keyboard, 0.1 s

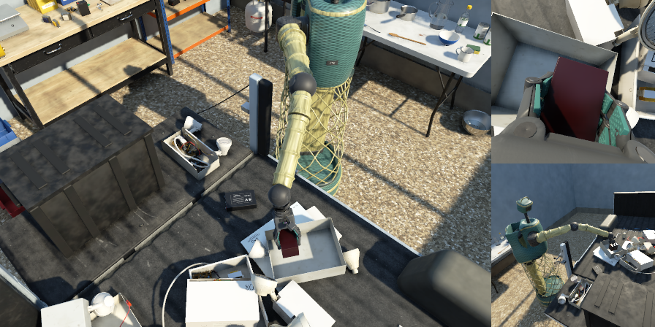R 155 1403 780, 18 92 -35, -98 15 -13, 70. Camera 1597, -1 76 65, 100 1 0

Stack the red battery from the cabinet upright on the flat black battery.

> a1 r9 x10
